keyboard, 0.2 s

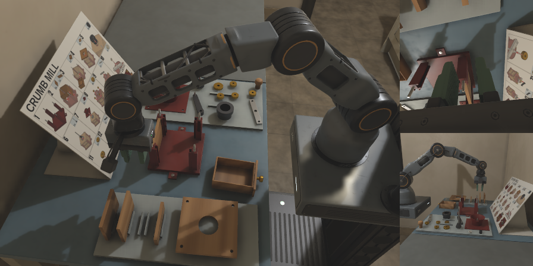R -145 631 461, 0 100 1, -99 0 10, 26. Base. Camera 782, 1 77 64, 100 -2 0

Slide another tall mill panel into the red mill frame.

> a11 f4 s42
